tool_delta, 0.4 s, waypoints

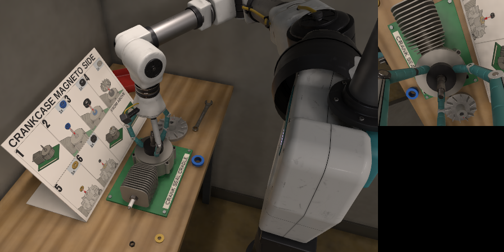R -101 715 627, -1 100 0, -36 0 93, 52, tips 0 -31 199, 28 16 199, -29 17 199. Base. Camera 815, 0 71 70, 100 0 0

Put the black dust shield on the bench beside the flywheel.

R500501492500500500484t500520495i474484492m526484491 B500500500
